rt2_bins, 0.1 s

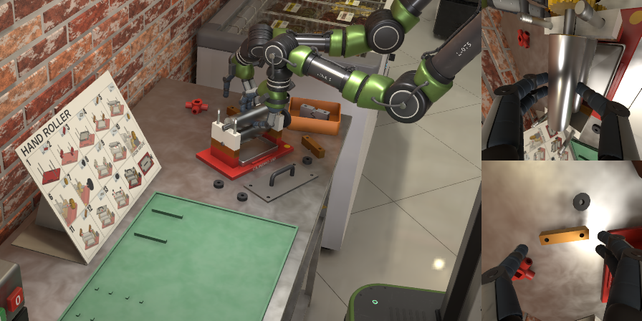R 679 -247 901, 0 0 -100, -73 68 0, 106, tips 0 -62 145, 12 61 146, -12 61 146. L 625 -40 971, 47 -39 -80, -61 51 -60, 37, tips 0 28 145, 12 -26 146, -12 -26 146. Base. Camera 533 1581 1859, 6 -84 -54, -99 -11 7

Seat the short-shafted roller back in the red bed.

0 128 128 128 128 128 128 39 128 128 128 128 128 128 128 128 128 128 128 128 128 128 128 210 128 128 128 128 128 128 128 128 128 128 128 128
